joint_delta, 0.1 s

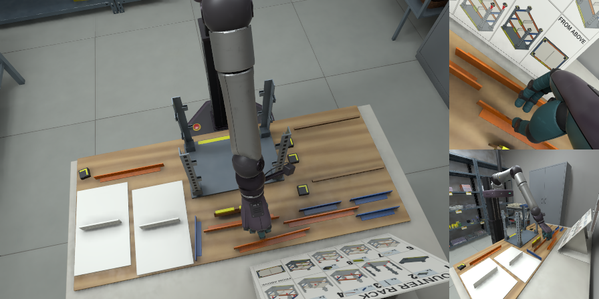R joints 9 90 6 59 34 0 -45, 683 -35 54, -10 0 -99, 99 1 -10, 14, tips 15 32 125, 24 61 125, 7 61 125, -10 40 66, -21 39 60. Torso joints 974. Base. Camera 931 -137 992, -47 4 -88, 19 98 -5

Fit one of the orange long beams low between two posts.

R496511468435508544517499t500500500i500501500m500500500r500500500l501500499
